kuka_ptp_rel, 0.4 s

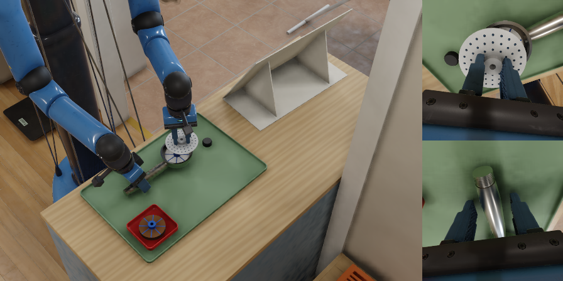R joints -4 2 86 18 -87 -87, 447 -119 24, 0 31 -95, -100 -1 0, 52. L joints -24 8 92 0 -101 168, 452 49 90, 0 1 -100, -59 -80 0, 26. Torso joints 831. Base. Camera 1335 -650 1379, -48 44 -76, 69 73 -1

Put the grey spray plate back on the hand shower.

R: PTP_REL {A1 -0.04, A2 0.01, A3 0.07, A4 -0.01, A5 -0.06, A6 0.06}
L: PTP_REL {A1 -2.35, A2 0.04, A3 -2.12, A4 -0.27, A5 2.01, A6 -0.24}
L: GRIP(0.0)
